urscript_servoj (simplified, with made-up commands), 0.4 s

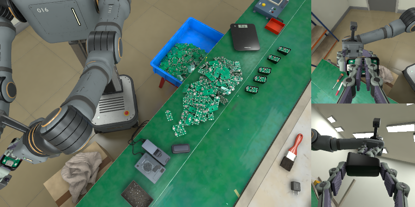R joints 63 6 35 130 -99 -111, 634 -92 604, -18 80 57, 86 -16 49, 66. L joints 96 -10 27 55 -107 100, 624 -65 638, -9 -77 -64, -91 32 -26, 6. Torso joints 809. Camera 763 239 1135, -37 7 -93, 17 99 1
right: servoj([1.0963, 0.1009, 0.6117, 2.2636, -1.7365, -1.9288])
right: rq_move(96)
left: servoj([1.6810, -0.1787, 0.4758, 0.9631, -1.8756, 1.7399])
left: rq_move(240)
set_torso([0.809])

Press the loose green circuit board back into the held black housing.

right: servoj([1.0975, 0.0932, 0.6202, 2.2709, -1.7271, -1.9259])
right: rq_move(120)
left: servoj([1.6939, -0.1772, 0.4588, 0.9636, -1.8732, 1.7369])
left: rq_move(234)
